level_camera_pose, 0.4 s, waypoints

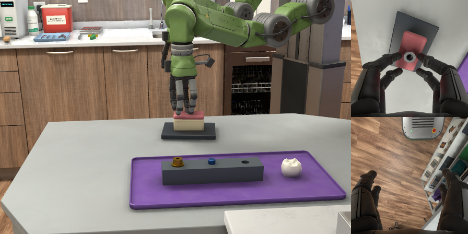R 0 341 1619, 0 100 0, 46 0 -89, 126, tips 18 -74 147, 18 74 147, -18 74 147, -18 -74 147. L 15 368 1218, 0 100 0, 23 0 -97, 30, tips 18 22 146, 18 -23 146, -18 -22 147, -18 23 147. Base. Camera 449, 0 31 95, 100 1 0
R500585655500600500546500411126t500500500i500500500m500500500r500500500 L504592555500600500523500403030t500500500i500500500m500500500r500500500 B500500500

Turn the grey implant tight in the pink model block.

L506592551500600500593500463030i500499500
